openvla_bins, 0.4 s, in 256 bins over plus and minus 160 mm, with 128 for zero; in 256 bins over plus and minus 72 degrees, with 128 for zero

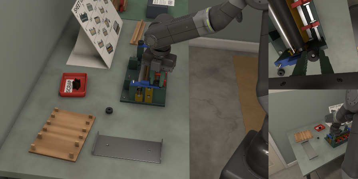R 83 -29 1299, -5 77 63, 92 28 -27, 24. Base. Camera 901, 5 -78 -63

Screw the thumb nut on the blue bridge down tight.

128 128 128 123 182 172 35 128 128 128
